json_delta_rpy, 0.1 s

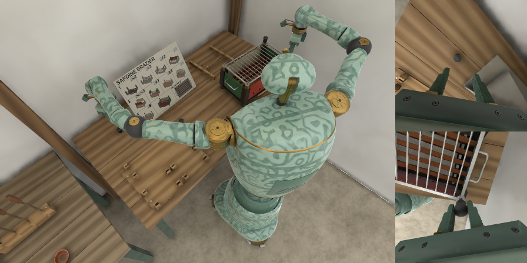R 552 -337 1022, 0 1 -100, 79 -61 0, 26. L 462 673 947, 0 0 -100, 87 -50 0, 51. Base. Camera -339 407 1912, 51 -11 -85, -27 -96 -4

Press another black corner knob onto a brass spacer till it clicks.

{"right": {"position": {"x": -0.3, "y": 0.4, "z": -2.7}, "grip": 0.00}}
